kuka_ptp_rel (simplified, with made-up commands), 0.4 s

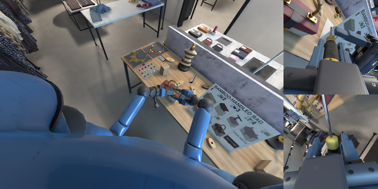R joints 3 -1 117 44 -80 73, 522 -82 1091, 49 67 -56, -71 -6 -70, 46. L joints -19 -1 115 37 -63 13, 510 -53 1099, 50 -73 -47, -31 -66 68, 30. Torso joints 810. Base. Head 18 60. Camera 94 21 1719, 47 15 -87, 31 -95 0

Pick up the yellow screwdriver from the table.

R: PTP_REL {A1 4.68, A2 -1.27, A3 5.31, A4 2.20, A5 -5.78, A6 -0.01}
L: GRIP(0.3)
